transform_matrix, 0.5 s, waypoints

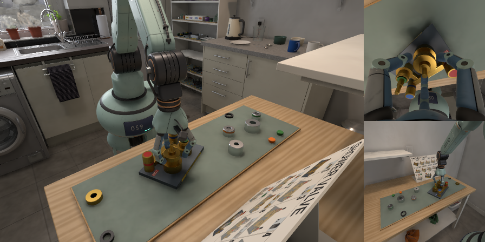R 464 -17 79, 0 0 -100, -58 -81 0, 58, tips 0 -37 146, 32 18 147, -32 19 146. Base. Camera 901 -203 469, -77 39 -51, 46 89 -2
matrix: 0.812 -0.583 -0.001 0.464 -0.583 -0.812 0.000 -0.017 -0.001 0.001 -1.000 0.079; gripper: 0.058; thumb: 0.000 -0.037 0.146; index: 0.032 0.018 0.147; middle: -0.032 0.019 0.146
base: 0.000 0.000 0.000

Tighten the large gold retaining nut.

matrix: 0.842 0.540 -0.001 0.464 0.540 -0.842 0.006 -0.018 0.002 -0.006 -1.000 0.079; middle: -0.031 0.018 0.146
